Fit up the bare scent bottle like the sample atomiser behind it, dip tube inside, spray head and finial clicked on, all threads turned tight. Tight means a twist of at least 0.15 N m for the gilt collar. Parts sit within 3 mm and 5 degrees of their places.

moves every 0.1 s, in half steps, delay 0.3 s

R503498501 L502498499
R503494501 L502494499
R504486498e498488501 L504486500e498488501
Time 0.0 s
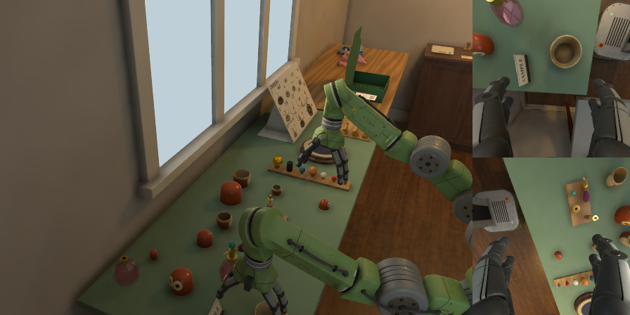C531 R571678527493600495423498563126t518426647i518574647m482574647r482426647e638646495 L512699414496599513590509457126t518574647i518426647m482426647r482574647e586666395

R504472498e498476501 L504472500e498474501
R504460498e496462502 L504458500e496462502
R504450500e496454502 L502448499e496454502
R504448500e496450502 L502446499e496450502
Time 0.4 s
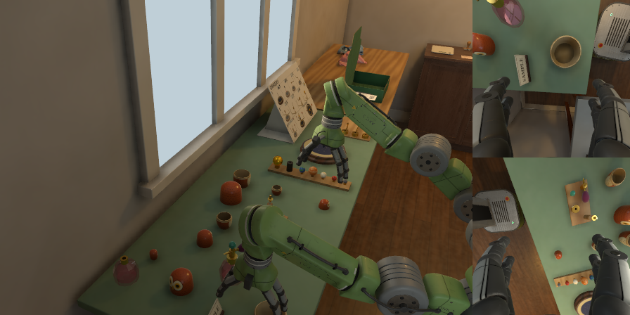C531 R571676527493600495423498564126t518426647i518574647m482574647r482426647e638645495 L512697414496599513590509458126t518574647i518426647m482426647r482574647e586665395

R503452501e496454502 L502452499e498454501
R502456499e496458502 L503456501e498458501
R502458499e498460501 L503458501e498460501
R504458498e498460501 L504458498e498460501
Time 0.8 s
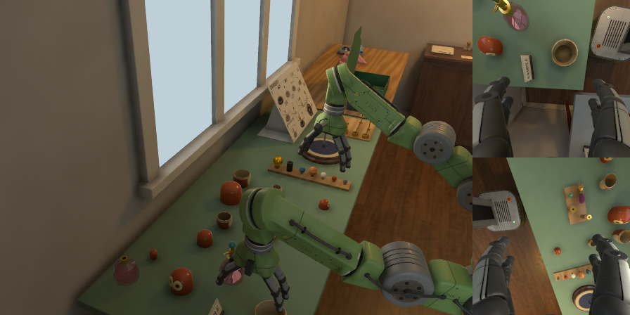C531 R571665527493600495423498563126t518426647i518574647m482574647r482426647e638635495 L512686414496599513590509458126t518574647i518426647m482426647r482574647e585655395

R504458500e498460501 L504458498e498460501
R504456500e496460502 L504456500e496460502
R503460501e496462502 L503458501e496462502
R502462499e496464502 L502462499e496462502
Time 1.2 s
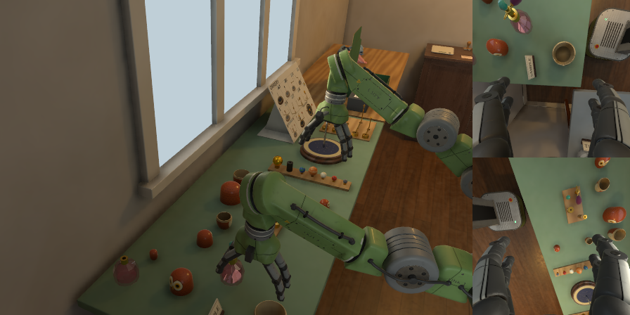C531 R571656527493600495423498563126t518426647i518574647m482574647r482426647e638625495 L512677414496599513590509457126t518574647i518426647m482426647r482574647e585646395

R502462499e496464502 L502462499e498462501
R504460498e498464501 L504460498e498462501
R504468500e498468501 L504466500e498468501
R504478500e498478501 L504478500e499476503
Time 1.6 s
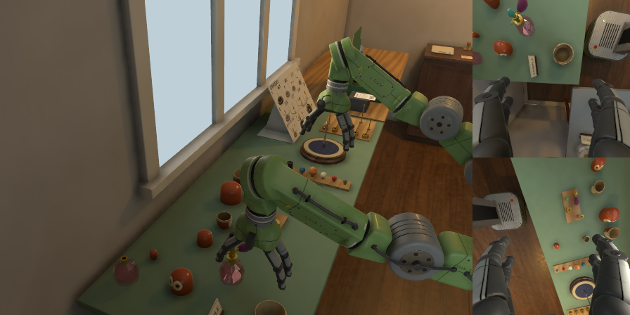C531 R571647527493600495423498563126t518426647i518574647m482574647r482426647e637617495 L512668414496599513590509457126t518574647i518426647m482426647r482574647e585637395

hold
Re498498501 L503496501e498498501
hold
hold
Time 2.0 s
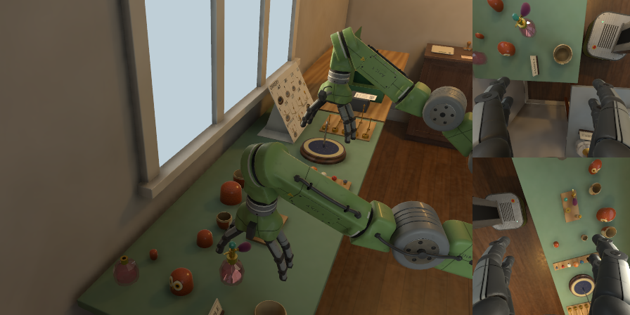C531 R571642527493600495423498563126t518426647i518574647m482574647r482426647e638610495 L512663414496599513590509457126t518574647i518426647m482426647r482574647e586630395

hold
B501501499
B507505493
L502498499 B516511482
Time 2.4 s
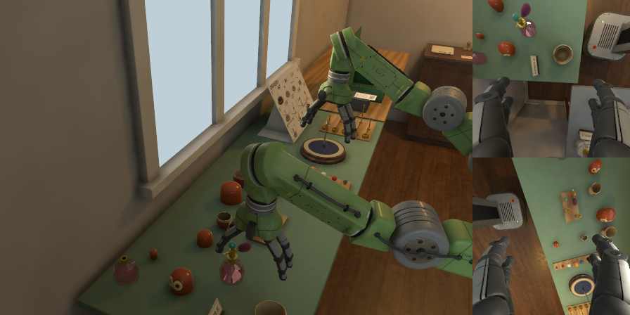C531 R571642527493600495423498563126t518426647i518574647m482574647r482426647e638610495 L512663414496599513590509457126t518574647i518426647m482426647r482574647e586630395

B527518471
B536524462
B543529455
B547531450
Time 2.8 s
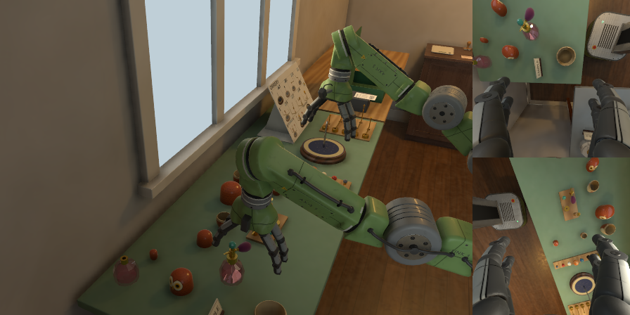C531 R572641530492600495425497566126t518426647i518574647m482574647r482426647e636610496 L508661420496599513588510454126t518574647i518426647m482426647r482574647e581630397

B548532448
B547531449
B544529452
B538525459
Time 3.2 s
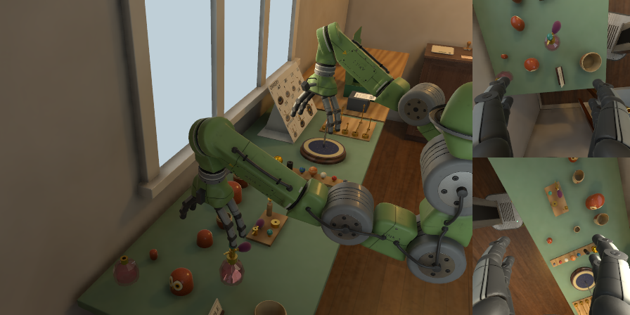C531 R563642545493600496435498576126t518426647i518574647m482574647r482426647e625610501 L485663444498599513581509442126t518574647i518426647m482426647r482574647e558630410

B531521467
B522515476
B511508487
hold
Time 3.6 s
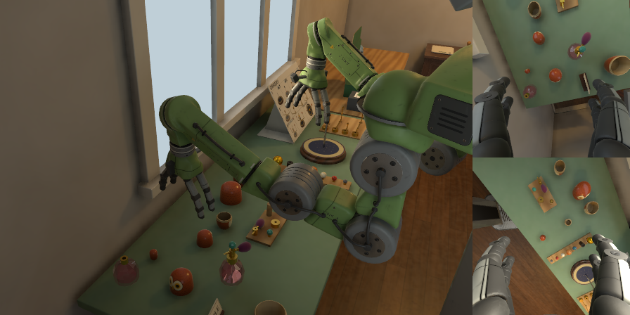C531 R560642560492600497446498584126t518426647i518574647m482574647r482426647e615609507 L469663471500599513573509432126t518574647i518426647m482426647r482574647e535630427

hold
hold
hold
hold
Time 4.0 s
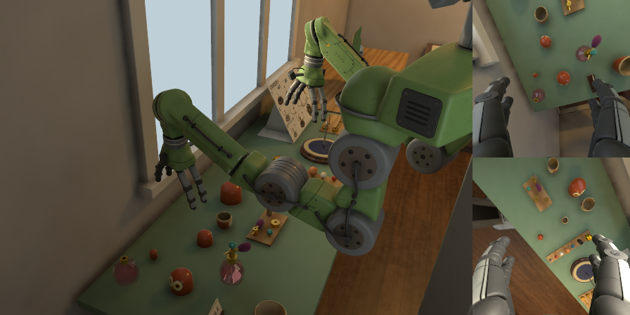C531 R560642563492600498449498586126t518426647i518574647m482574647r482426647e612609510 L465663477501599513570509429126t518574647i518426647m482426647r482574647e529629434

hold
hold
hold
hold
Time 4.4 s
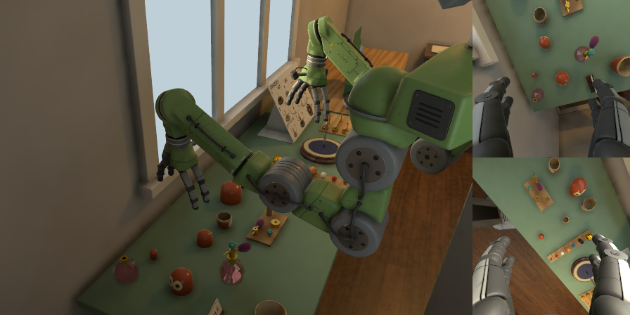C531 R560642563492600498449498586126t518426647i518574647m482574647r482426647e612609510 L466662477500599513570509429126t518574647i518426647m482426647r482574647e528630434

hold
R500506496501490497500t500505500i500495500m500495500r500505500 L499506494495508504500t500494500i500506500m500506500r500494500
R492516497503476492500t500511500i500489500m500489500r500511500e493500503 L489518490487518510500t500489500i500511500m500511500r500489500e497518508
R480528494507456486500t500511500i500489500m500489500r500511500e489496500 L475534483477532518500t500489500i500512500m500512500r500488500e500526511
